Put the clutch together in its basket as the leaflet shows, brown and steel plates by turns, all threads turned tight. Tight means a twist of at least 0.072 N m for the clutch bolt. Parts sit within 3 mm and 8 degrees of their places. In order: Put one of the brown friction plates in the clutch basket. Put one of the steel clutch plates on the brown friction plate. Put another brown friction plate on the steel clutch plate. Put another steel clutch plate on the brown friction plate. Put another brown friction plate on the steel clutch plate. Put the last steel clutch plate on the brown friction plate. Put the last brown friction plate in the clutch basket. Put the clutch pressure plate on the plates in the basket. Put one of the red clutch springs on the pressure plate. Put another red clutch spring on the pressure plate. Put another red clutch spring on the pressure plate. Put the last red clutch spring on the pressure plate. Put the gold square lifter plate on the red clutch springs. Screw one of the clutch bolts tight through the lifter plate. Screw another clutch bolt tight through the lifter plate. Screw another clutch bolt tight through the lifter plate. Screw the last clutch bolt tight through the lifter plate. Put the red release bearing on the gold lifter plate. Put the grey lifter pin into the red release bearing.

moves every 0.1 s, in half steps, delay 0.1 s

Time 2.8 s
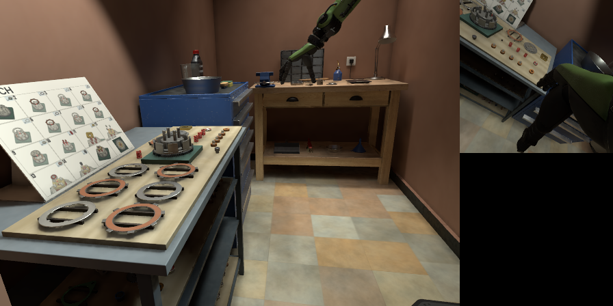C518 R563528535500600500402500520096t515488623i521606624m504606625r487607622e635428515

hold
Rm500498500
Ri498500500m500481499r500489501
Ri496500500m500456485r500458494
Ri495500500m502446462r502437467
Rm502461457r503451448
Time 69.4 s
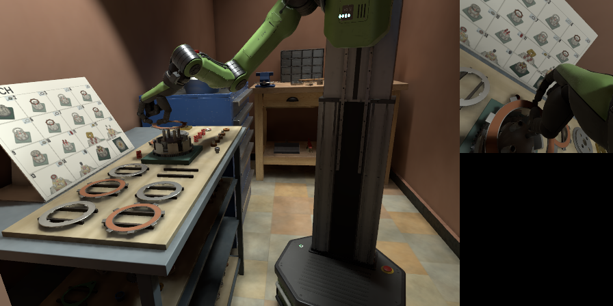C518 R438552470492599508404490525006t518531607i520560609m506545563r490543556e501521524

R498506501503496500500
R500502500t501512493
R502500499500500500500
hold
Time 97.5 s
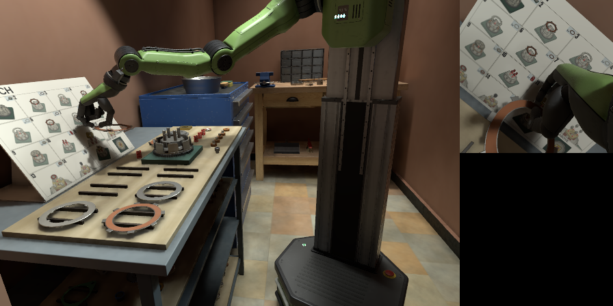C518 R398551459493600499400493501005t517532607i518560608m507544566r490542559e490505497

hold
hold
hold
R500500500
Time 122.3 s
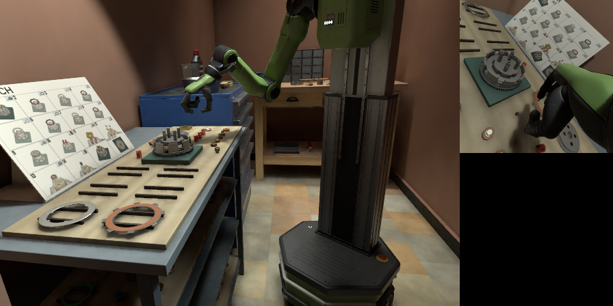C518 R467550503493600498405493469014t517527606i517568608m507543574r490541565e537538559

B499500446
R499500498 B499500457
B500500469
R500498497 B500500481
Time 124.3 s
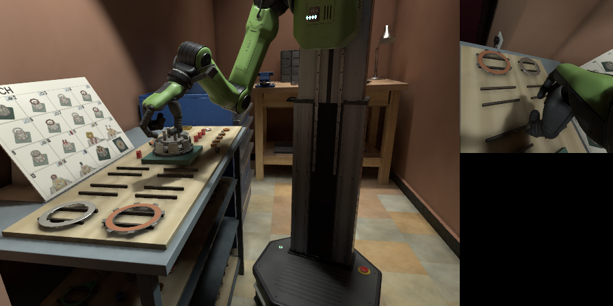C518 R456550421494600496422493438014t517527606i517568608m507543574r490541565e502538500

hold
hold
hold
hold
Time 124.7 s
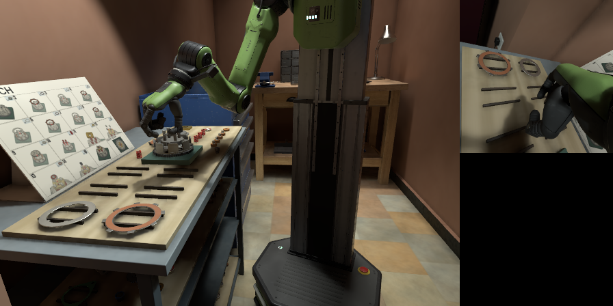C518 R456550421494600496422493438014t517527606i517568608m507543574r490541565e502538500

hold
hold
R495492478502496499500 B500500500
R490482451502492499500
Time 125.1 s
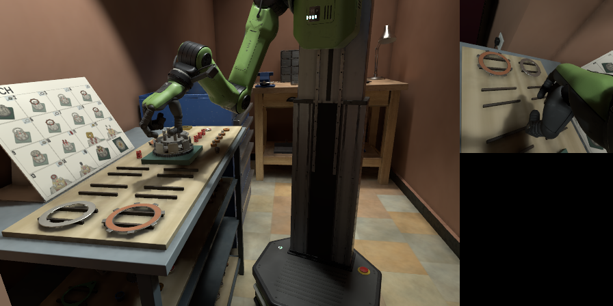C518 R456550421494600496422493438014t517527606i517568608m507543574r490541565e502538500

R485474426503490497500
R480470415503488497500
R481466409503486497500
R481466409503484497500
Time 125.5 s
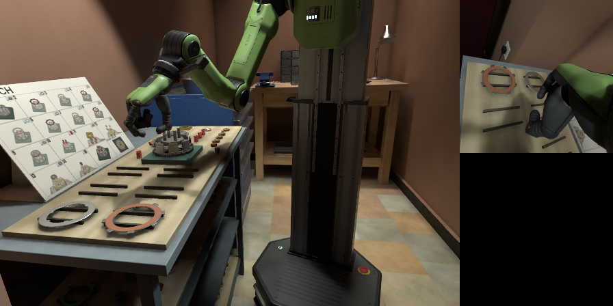C518 R452544405497600498427496432014t517527606i517568608m507543574r490541565e500533484

R481466409504484499500
R481466409504484499500
R481466409503486497500
R481466409503486497500
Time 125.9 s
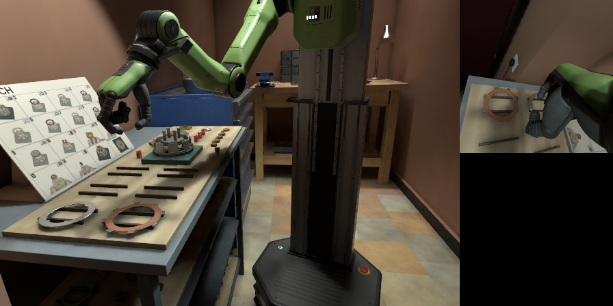C518 R447537385499600501436500423014t517527606i517568608m507543574r490541565e496521464

R482468411504486499500
R481470416503486500500
R486474434502490499500
R490482454502494499500
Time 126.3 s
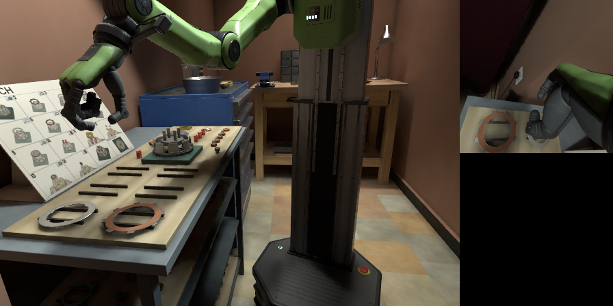C518 R443531366500600505444504417014t517527606i517568608m507543574r490541565e492501448

R492490475
R498496491498498501500
hold
hold
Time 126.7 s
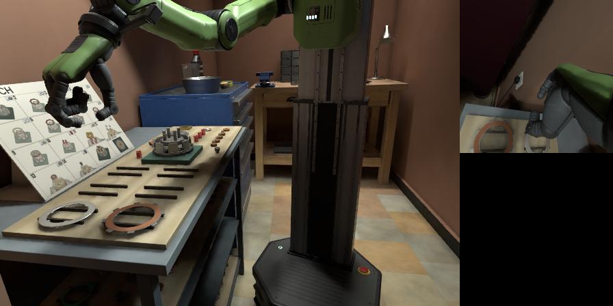C518 R442528362500600505446504416014t517527606i517568608m507543574r490541565e491489443

hold
hold
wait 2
R500502503
hold
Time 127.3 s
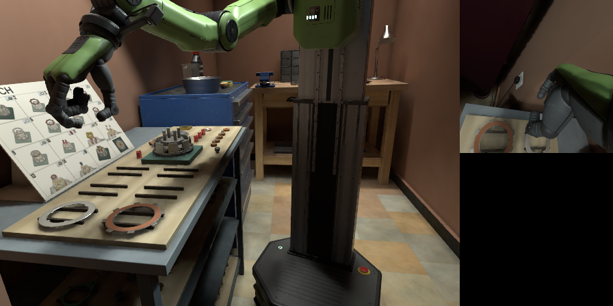C518 R442529362500600505446504416014t517527606i517568608m507543574r490541565e491490443

R500500500
hold
R500502500
R500510500e500510500
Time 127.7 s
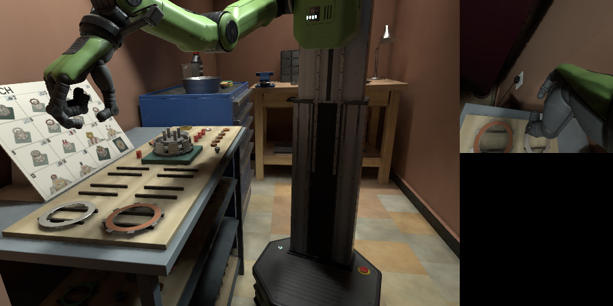C518 R442529362500600505446504416014t517527606i517568608m507543574r490541565e491490443

R500522500e500522500
R500534500e500534500
R500542500e500540500
R500550500e500544500
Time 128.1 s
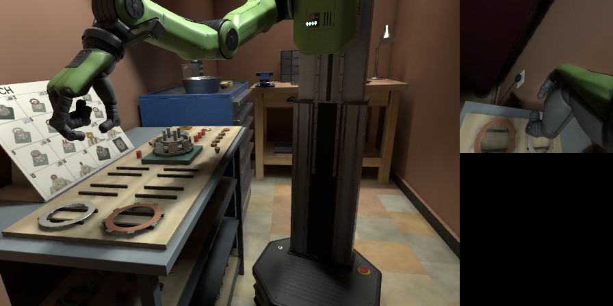C518 R442535362500600505446504416014t517527606i517568608m507543574r490541565e491494443

R500548500e500544500
R500546500e500544500
R502542499e500542500
R502540499e500542500
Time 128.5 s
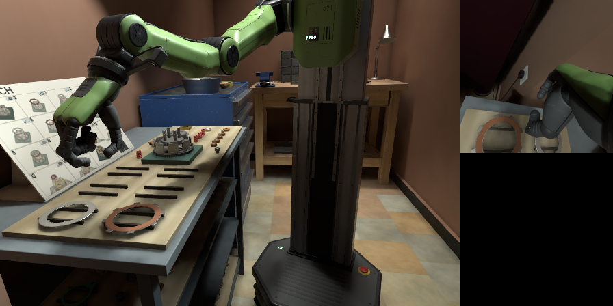C518 R442545362500600505446504416014t517527606i517568608m507543574r490541565e491504443

R500540500e500542500
R500542500e500542500
R500542500e500542500
R500540500e500542500
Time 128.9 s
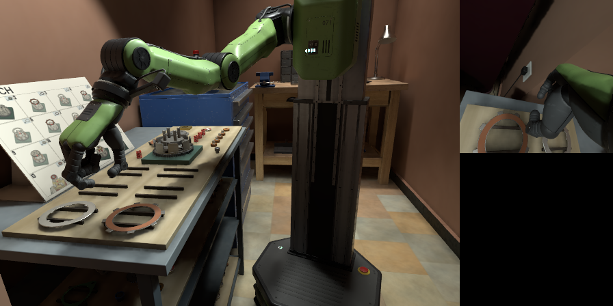C518 R442555362500600505446504416014t517527606i517568608m507543574r490541565e491513443

R500540500e500542500
R500540500e500542500
R500542500e500542500
R500542500e500542500
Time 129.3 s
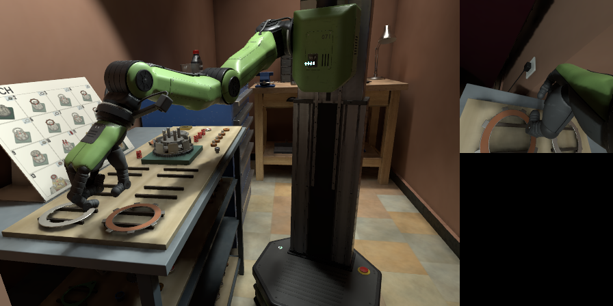C518 R442564362500600505446504416014t517527606i517568608m507543574r490541565e491523443

R500538500e500542500
R500528500e500540500
R500516500e500524500
hold
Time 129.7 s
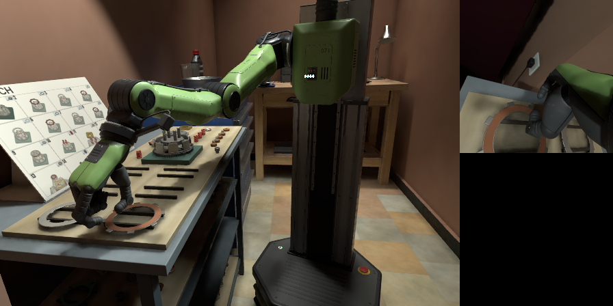C518 R442571362500600505446504416014t517527606i517568608m507543574r490541565e491532443

hold
hold
hold
hold
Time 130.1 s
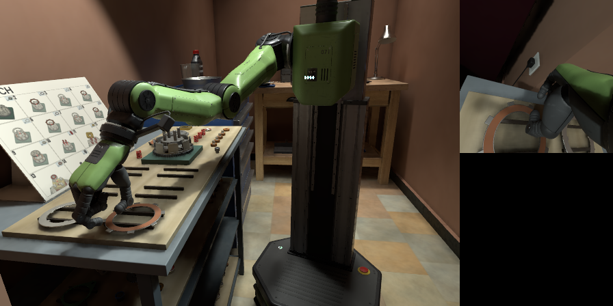C518 R442571362500600505446504416014t517527606i517568608m507543574r490541565e491532443

R498516501
R496532501
R496534501
R497524500
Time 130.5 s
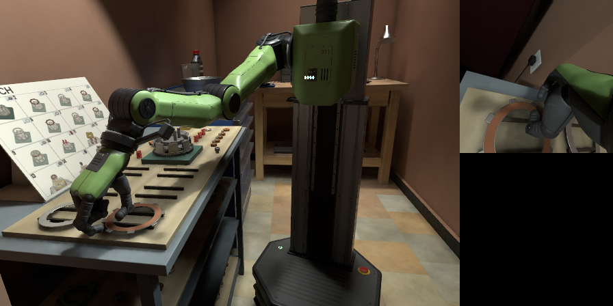C518 R442576362500600505446504416014t517527606i517568608m507543574r490541565e491533443

R500514500
hold
hold
Rt501505501i501494500
hold
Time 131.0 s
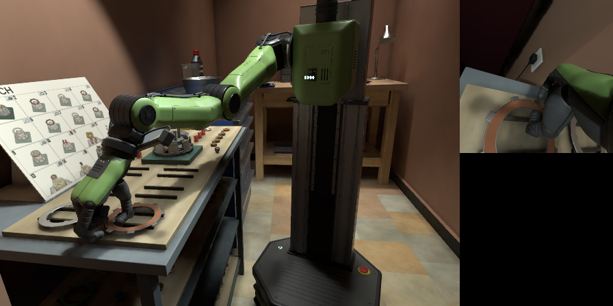C518 R442578362500600505446504416014t517527606i517568608m507543574r490541565e491533443

Ri501494499
Rt500499500i501494500
Rt499497500i500497500
Rt500501498i500497498m500500499
